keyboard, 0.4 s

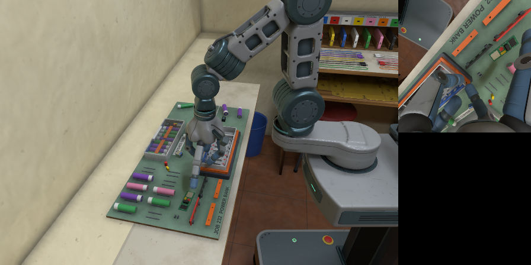R -3 610 698, -2 100 1, -97 -2 26, 9, tips 0 -14 157, 126 0 136, 0 14 157, -20 0 125. Base. Camera 686, -2 59 81, 100 3 0

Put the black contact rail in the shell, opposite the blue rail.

> a6 f18 s48 l1
